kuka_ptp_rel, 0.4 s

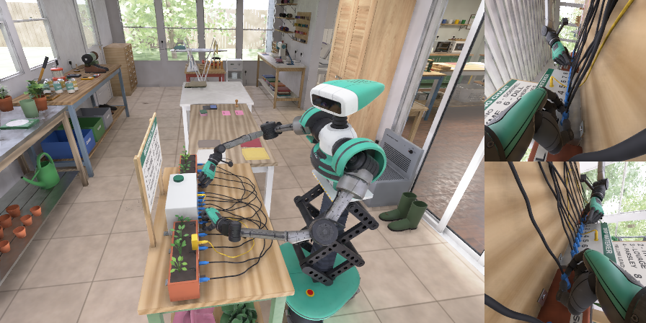R joints 67 43 -70 70 105 -37 -101, 671 -175 35, 65 3 -76, -3 100 1, 2, tips 20 34 107, 19 58 108, 7 45 63, -10 43 56, -22 42 51. L joints 44 29 -36 68 113 -38 -121, 670 115 37, 74 -30 -60, 3 91 -42, 3, tips 18 -34 106, 19 -58 109, 7 -45 63, -10 -44 55, -22 -42 51. Torso joints 238. Base. Camera 640 1030 864, -14 -86 -49, -99 14 3

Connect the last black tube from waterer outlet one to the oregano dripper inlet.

R: PTP_REL {A1 0.15, A2 -1.42, A3 0.63, A4 -2.58, A5 0.66, A6 -0.90, A7 -1.61}
R: GRIP(0.0)
R: SET_index({index_x 0.0, index_y -1.0, index_z -0.6})
L: PTP_REL {A1 1.11, A2 -1.09, A3 0.31, A4 -2.49, A5 0.18, A6 -1.03, A7 -1.02}
L: GRIP(0.0)
